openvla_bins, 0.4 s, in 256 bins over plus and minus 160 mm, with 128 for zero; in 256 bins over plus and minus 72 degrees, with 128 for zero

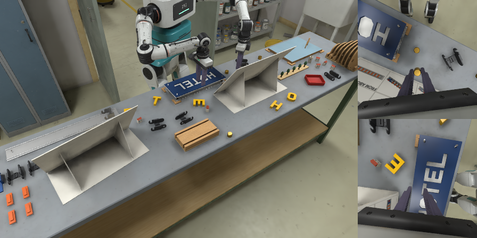R 128 -223 1438, 1 70 71, -52 -61 60, 40. L 373 -331 1527, 1 71 71, 42 -65 63, 24. Base. Camera 940, -1 -70 -71

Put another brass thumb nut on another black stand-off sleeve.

161 83 127 128 105 104 80 81 77 152 128 100 100 25 128 128 128
